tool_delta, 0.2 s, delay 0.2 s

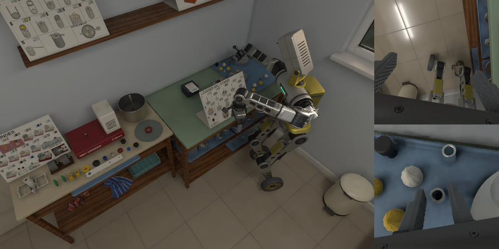R 383 1312 1904, -53 79 31, 51 1 86, 32. L 249 988 843, 0 100 0, -12 0 99, 110. Base. Camera 2154, -2 76 64, 100 3 0

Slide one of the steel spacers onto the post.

R494500507500500500500 L500500500 B500500500
